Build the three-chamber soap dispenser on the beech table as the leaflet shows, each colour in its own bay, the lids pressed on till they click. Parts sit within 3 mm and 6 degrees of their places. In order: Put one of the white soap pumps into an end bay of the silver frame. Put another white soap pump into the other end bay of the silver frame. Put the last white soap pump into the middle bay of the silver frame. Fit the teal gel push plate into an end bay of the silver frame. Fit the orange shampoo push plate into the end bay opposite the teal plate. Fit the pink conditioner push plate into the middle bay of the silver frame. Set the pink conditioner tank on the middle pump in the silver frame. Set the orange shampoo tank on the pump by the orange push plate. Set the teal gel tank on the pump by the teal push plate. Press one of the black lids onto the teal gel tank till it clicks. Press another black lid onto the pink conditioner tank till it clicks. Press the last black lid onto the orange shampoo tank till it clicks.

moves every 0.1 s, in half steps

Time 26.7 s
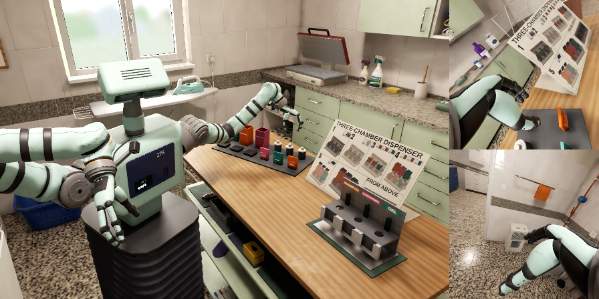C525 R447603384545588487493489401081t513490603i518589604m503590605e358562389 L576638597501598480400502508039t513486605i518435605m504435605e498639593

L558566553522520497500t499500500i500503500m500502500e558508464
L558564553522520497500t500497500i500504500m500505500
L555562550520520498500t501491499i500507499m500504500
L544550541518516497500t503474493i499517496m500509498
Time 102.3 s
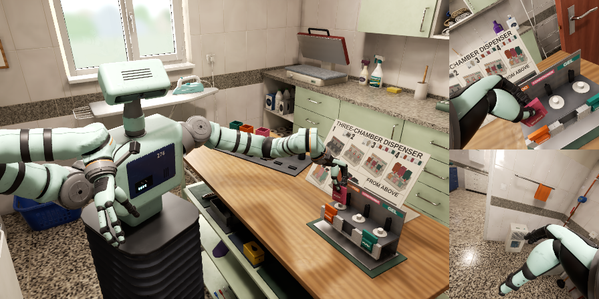C525 R447603383545588487493489401081t513490603i518589604m503590605e358562390 L593640471515594471413499451003t513470605i518454606m504454605e541634538

L525500411494508495500
L516522437e494518445
L507540467
L499546490499502496500
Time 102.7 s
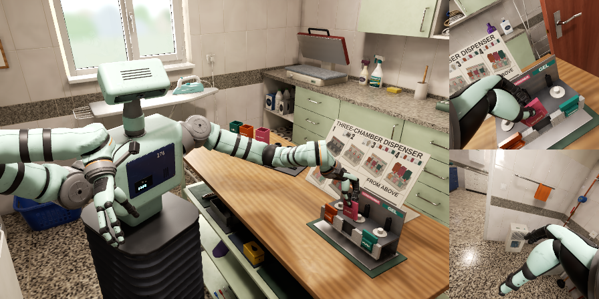C525 R447603383545588487493489401081t513490603i518589604m503590605e358562390 L596647459516594469411499453003t513470605i518454606m504454605e541636525

L498530501
hold
hold
hold
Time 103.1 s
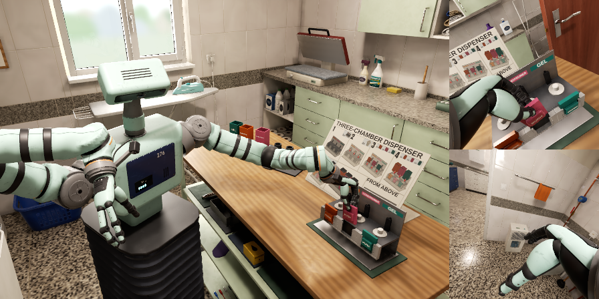C525 R447603384545588487493489401081t513490603i518589604m503590605e357562390 L596650459517593469411500454003t513470605i518454606m504454605e541638526

hold
hold
L497496503
L497496505
hold
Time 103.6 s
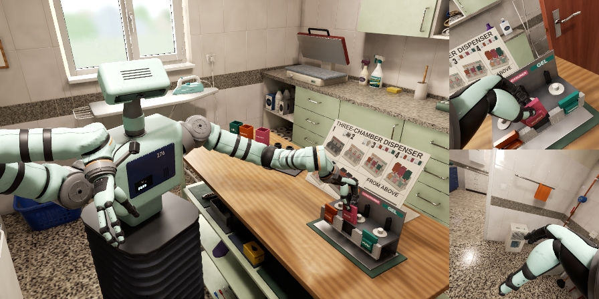C525 R447603383545588487493489401081t513490603i518589604m503590605e358562390 L596650460517593469411500454003t513470605i518454606m504454605e540638526

hold
L498496501
L498496501498500501500
L498498501494502500500
L499500502491504497500
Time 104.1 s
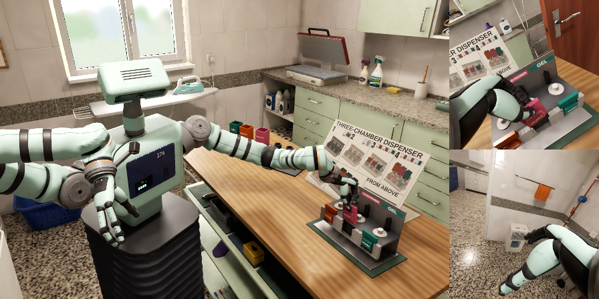C525 R447603383545588487493489401081t513490603i518589604m503590605e358562389 L596650459516593466411499455003t513470605i518454606m504454605e540638527

L499502504489506497500
L499502504489506497500
L499506502493504498500
L500510500
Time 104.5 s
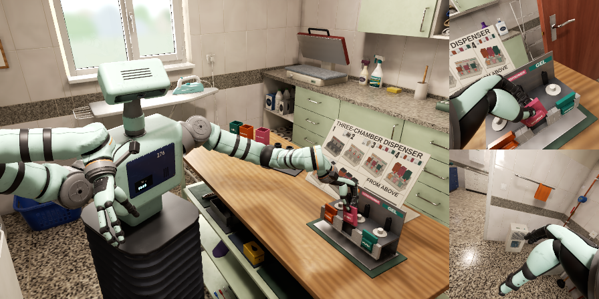C525 R447603384545588487493489401081t513490603i518589604m503590605e358562390 L596651460517590460409498458003t513470605i518454606m504454604e539640531

L501508502
L502504506
L499500509
L495498510502500501500
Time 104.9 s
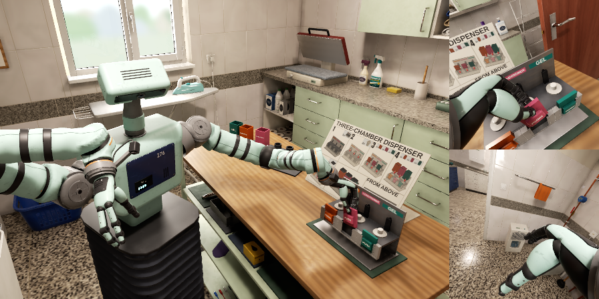C525 R447603383545588487493489401081t513490603i518589604m503590605e358562390 L597653460517590459409498458003t513470605i518454606m504454604e539641532

L497498503510500505500
L501500491520500511500
L504504486522500512500
L504506486517500509500
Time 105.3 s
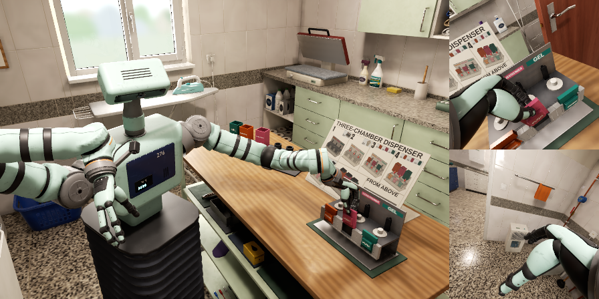C525 R447603384545588487493489401081t513490603i518589604m503590605e358562390 L597654460510595471409497458003t513470605i518454606m504454605e540638526

L500502492510500505500
hold
hold
L499494502499500498500
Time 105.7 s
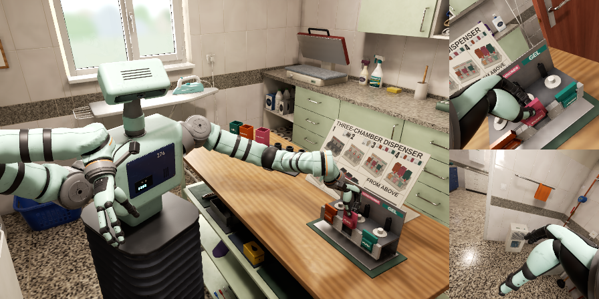C525 R447603383545588487493489401081t513490603i518589604m503590605e358562390 L597655459508596475409497458003t513470605i518454606m504454604e541638523

hold
L498500501
L498516501
L499530502
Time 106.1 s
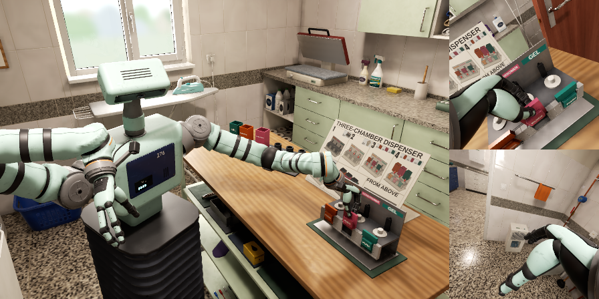C525 R447603383545588487493489401081t513490603i518589604m503590605e358562390 L597656458509596475409497458003t513470605i518454606m504454604e540638523

L499534502
L499532502
L498518501
hold
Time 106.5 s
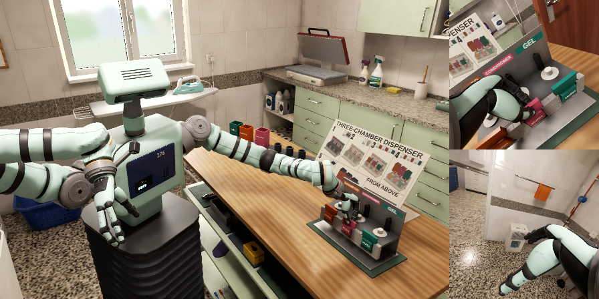C525 R447603384545588487493489401081t513490603i518589604m503590605e358562390 L597663459509596475409497458003t513470605i518454606m504454604e539641524

hold
L499498502t498506500i500496501m500496500
Lt499504499i499496500
Lt500503499m501496500
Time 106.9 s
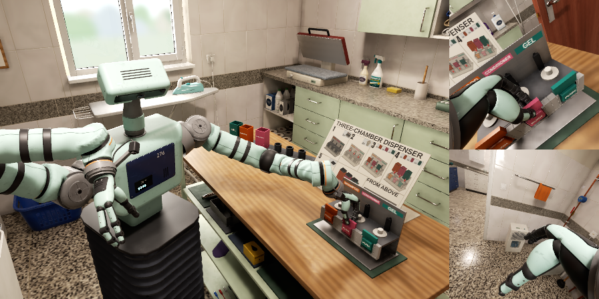C525 R447603383545588487493489401081t513490603i518589604m503590605e358562390 L597663459509596475409497458007t512472605i518452606m504453604e539641524

Lt499506499i500496500m500496499
Lt499503500i501496500m500495500
Li501496500m499495501
hold
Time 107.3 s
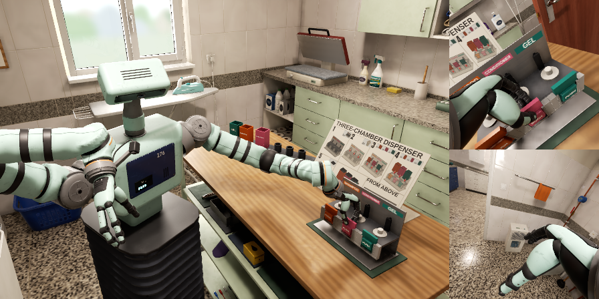C525 R447603383545588487493489401081t513490603i518589604m503590605e358562390 L597663459509596475409497458017t511477604i518447606m504447604e539641524

Lt500499500m499497502
Lm499497502
hold
hold
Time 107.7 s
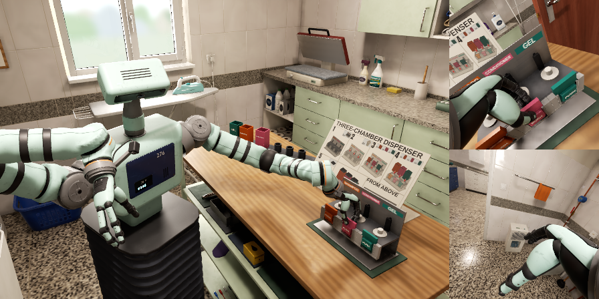C525 R447603383545588487493489401081t513490603i518589604m503590605e358562390 L597663459509596475409497458018t511476604i518446606m503445606e539641524

hold
L498462501t501506500i500494499m500494499
L499422502t501511500i500489499m501487499e515466487
L497394505t501516500i500484500m501485499e519454486
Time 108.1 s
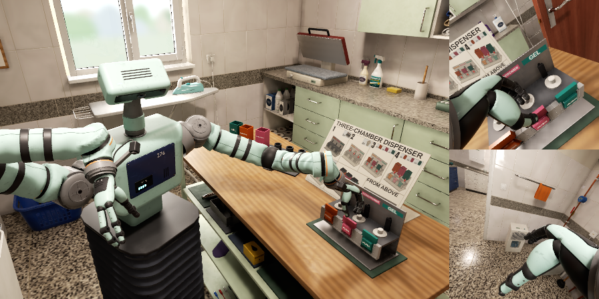C525 R447603383545588487493489401081t513490603i518589604m503590605e358562390 L597652459509596475409497458033t512483604i518438605m503436605e541638523

L496384514500498500500t501518500i500483500m500484500
L495398545t500518500i500483500m500485500
L492422578500496500500t500512500
L490458603500494500500m500494500
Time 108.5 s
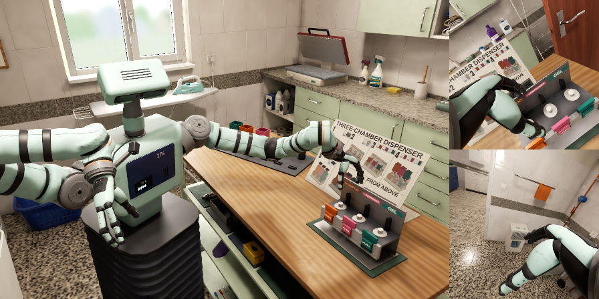C525 R447603383546588487493489401081t513490603i518589604m503590605e358562389 L596633471510596474410497456070t512502604i518419605m504420605e544630527

L488488619500492500500
L488502625500492500500e480488619
L488506625500492500500e471480624
L487506621500492500500e461488612
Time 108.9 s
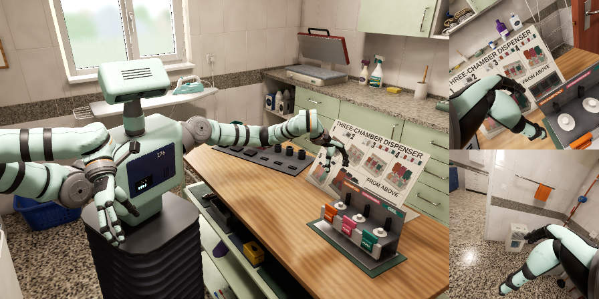C525 R447603384545588487493489401081t513490603i518589604m503590605e357562389 L594633498513596474413498450072t512503604i518419605m504418605e539628552

L486508619500492500500e453500598
L484506620500492500500e447508587
L483506622500492500500e442520578
L480508621500492500500e439530567
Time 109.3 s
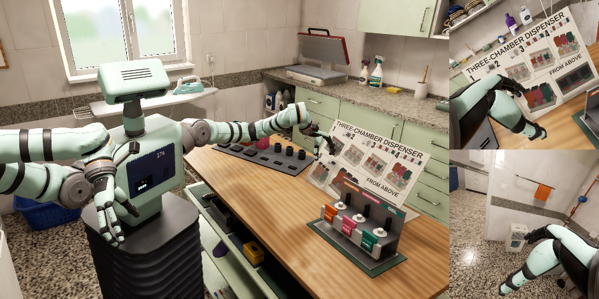C525 R447603384545588487493489401081t513490603i518589604m503590605e358563389 L591635524515595474416498446072t512503604i518419605m504418605e528630572

L476508620502492499500e439538552
L472506621502492499500e436542545
L470508620502490499500e438544536
L469508618502490499500e441542526
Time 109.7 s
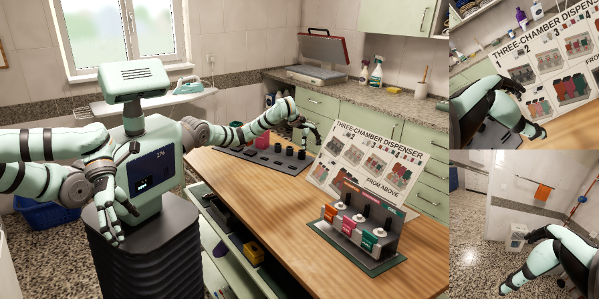C525 R447603384545588487493489401081t513490603i518589604m503590605e358562389 L586637547517595474419498442072t512503604i518419605m504418605e514640582

L468508621502490499500e443540519
L468506621502492499500e446536516
L465506619502492499500e452530513
L463506618500490500500e455526510
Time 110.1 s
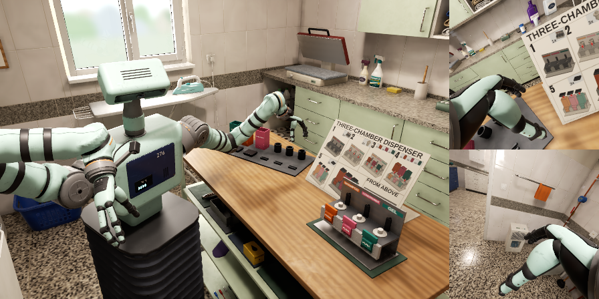C525 R447603384545588487493489401081t513490603i518589604m503590605e358562389 L578638576519595475423499437072t512503604i518419605m504418605e502648586

L462508616500490500500e459522508
L458508617502492499500e462518507
L456506616502492499500e467512508
L453506615502490499500e467506510
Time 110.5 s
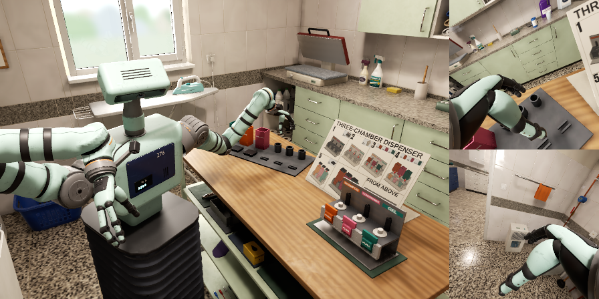C525 R447603384545588487493489401081t513490603i518589604m503590605e358562389 L571640599521595475426498433072t512503604i518419605m504418605e494652587

L451506613501490498500e471504509
L448506612501492498500e474500510
L448506612502492499500e477492513
L446506612502490499500e480486517
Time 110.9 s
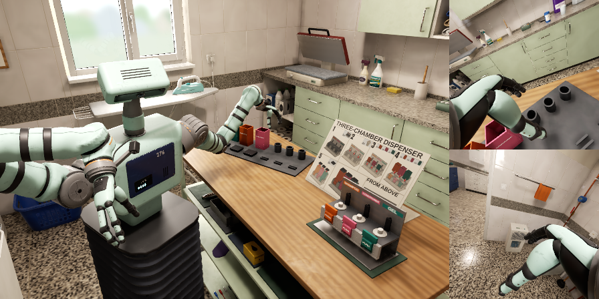C525 R447603384545588487493489401081t513490603i518589604m503590605e358562390 L559642626524594476430499428072t512503604i518419605m504418605e488651590

L446506612502490499500e481480520
L448506612502490499500e484472524
L452508603502492499500e486470523
L463522572504494499500
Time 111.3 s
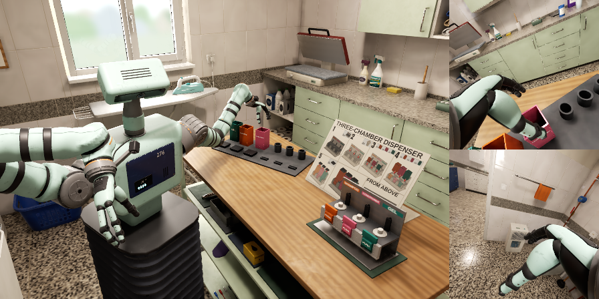C525 R447603384545588487493489401081t513490603i518589604m503590605e358562389 L549645649526594476434499425072t512503604i518419605m504418605e485645595

L480534537
L492524515
hold
hold
